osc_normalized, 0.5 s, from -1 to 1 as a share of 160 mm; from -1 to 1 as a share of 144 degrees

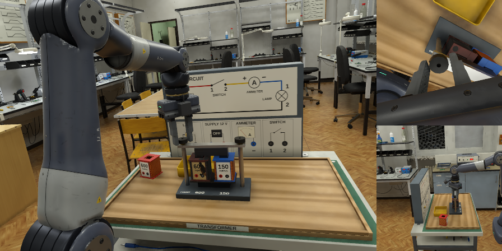R 486 -28 1036, 1 0 -100, 77 -63 1, 36. Camera -216 -352 1294, 88 38 -27, 37 -92 -10

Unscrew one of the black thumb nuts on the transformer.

[0.002, 0.003, -0.002, -0.003, 0.002, 0.266, 0.55]
